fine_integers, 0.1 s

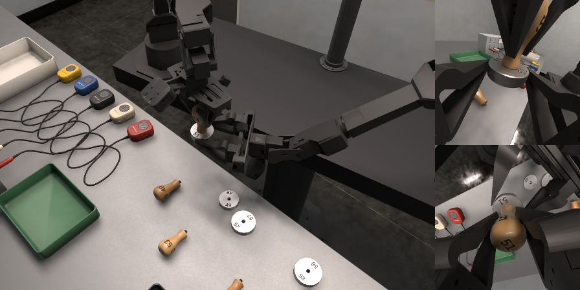R 371 -116 214, 1 2 -100, 32 95 2, 26. L 372 -113 176, 34 -94 -1, -94 -34 0, 51. Camera 796 194 756, -54 -35 -76, -53 85 -1
37052,-11580,21433,5086,30973,324,2627,37164,-11306,17638,14727,-10318,14542,5058

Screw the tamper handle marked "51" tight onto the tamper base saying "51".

37034,-11560,21432,11161,29390,328,1627,37105,-11337,17642,14700,-10373,14568,4024
